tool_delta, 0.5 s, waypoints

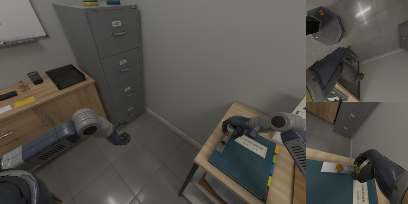R 383 531 358, 1 100 0, -42 0 91, 25, tips 15 27 124, 23 67 126, 6 67 125, -10 40 66, -22 39 60. L -136 494 362, 49 43 76, 17 -90 40, 47, tips 15 -16 124, 21 -78 125, 4 -78 125, -13 -78 122, -28 -80 109. Base. Camera 596, 0 66 75, 100 0 0

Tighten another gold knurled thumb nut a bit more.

R544482499499500409501t500500500i500501500m500500500r500500500l500500500 L501500500500500500499t500500500i500500500m500501500r500500500l500500500 B500501500
